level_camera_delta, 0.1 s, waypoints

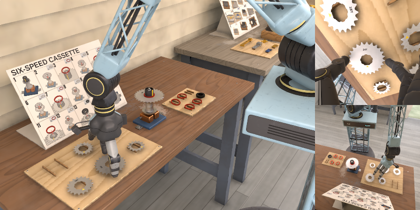R -156 664 813, 0 100 -1, -38 1 92, 94, tips 0 -60 176, 30 124 157, 0 58 178, -30 124 157. Camera 693, 0 50 87, 100 0 0

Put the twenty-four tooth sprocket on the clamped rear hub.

R499500500500500500491t500503500i500500500m500494500r500500500
